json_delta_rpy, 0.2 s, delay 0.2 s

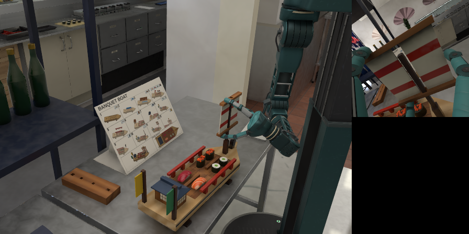R 294 81 252, 83 -55 3, -26 -43 -87, 148, tips 0 -89 149, 69 40 153, -75 43 150. Base. Camera 449 1231 831, 4 -89 -46, -100 -6 2

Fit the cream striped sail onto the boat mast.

{"arm": {"position": {"x": -0.1, "y": -0.1, "z": -0.8}, "grip": 0.94, "middle": {"middle_x": 1.0, "middle_y": 0.0, "middle_z": 0.0}}}
